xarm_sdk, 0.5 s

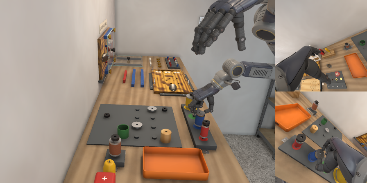R 325 -214 83, 0 0 -100, 98 -18 0, 18, tips 17 23 107, 17 69 108, 6 44 67, -10 42 60, -21 40 54. L 506 106 459, 0 0 -100, -100 0 0, 96, tips 15 12 123, 21 -106 124, 4 -106 125, -13 -107 122, -28 -104 102. Base. Camera 821 569 574, -24 -88 -41, -97 24 4
right.set_servo_cartesian([324.6, -213.7, 83.0, -180.0, 0.1, 79.8])
right.set_gripper_position(164)
right.move_thumb(17.1, 23.3, 106.7)
right.move_index(16.9, 69.2, 107.9)
right.move_middle(6.2, 44.3, 67.2)
right.move_ring(-10.1, 41.6, 59.6)
right.move_little(-21.3, 40.4, 53.6)
left.set_servo_cartesian([506.1, 106.3, 459.2, 179.9, 0.1, -90.0])
left.set_gripper_position(850)
left.move_thumb(15.1, 12.0, 123.1)
left.move_index(21.1, -105.7, 124.2)
left.move_middle(4.0, -106.2, 125.3)
left.move_ring(-12.5, -106.9, 121.5)
left.move_little(-28.1, -104.4, 102.2)
base.move(0.0, 0.0, 0.0)

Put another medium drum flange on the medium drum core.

right.set_servo_cartesian([324.4, -213.8, 76.7, -180.0, 0.1, 79.8])
right.set_gripper_position(32)
right.move_thumb(16.9, 25.8, 105.6)
right.move_index(17.2, 64.7, 106.5)
right.move_middle(6.3, 44.3, 67.3)
right.move_ring(-10.2, 41.7, 59.1)
right.move_little(-21.3, 40.4, 54.6)
left.set_servo_cartesian([506.1, 106.2, 459.2, 179.8, 0.1, -90.0])
base.move(-0.1, 0.0, 0.0)
